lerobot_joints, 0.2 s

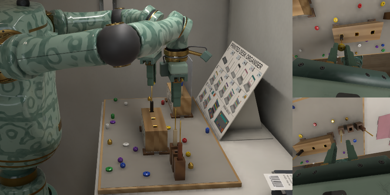R joints 111 31 -99 94 133 -105 95, 512 -136 1019, 1 0 -100, 1 -100 0, 27. L joints 97 28 -82 104 131 -121 98, 462 90 1008, 2 0 -100, -34 -94 -1, 19. Torso joints 302. Camera 348 -1192 1412, 7 94 -34, 100 -8 -1
{"right_j1.pos": 111.2, "right_j2.pos": 31.0, "right_j3.pos": -98.9, "right_j4.pos": 94.5, "right_j5.pos": 133.1, "right_j6.pos": -104.8, "right_j7.pos": 94.9, "right_grip.pos": 24, "left_j1.pos": 97.2, "left_j2.pos": 27.5, "left_j3.pos": -81.6, "left_j4.pos": 104.2, "left_j5.pos": 131.2, "left_j6.pos": -121.0, "left_j7.pos": 98.0, "left_grip.pos": 18, "t1.pos": 301.5}

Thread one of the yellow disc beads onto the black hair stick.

{"right_j1.pos": 108.1, "right_j2.pos": 31.0, "right_j3.pos": -99.2, "right_j4.pos": 94.8, "right_j5.pos": 129.3, "right_j6.pos": -102.4, "right_j7.pos": 94.2, "right_grip.pos": 24, "left_j1.pos": 95.8, "left_j2.pos": 27.6, "left_j3.pos": -81.7, "left_j4.pos": 104.3, "left_j5.pos": 129.3, "left_j6.pos": -120.3, "left_j7.pos": 97.4, "left_grip.pos": 0, "t1.pos": 301.4}
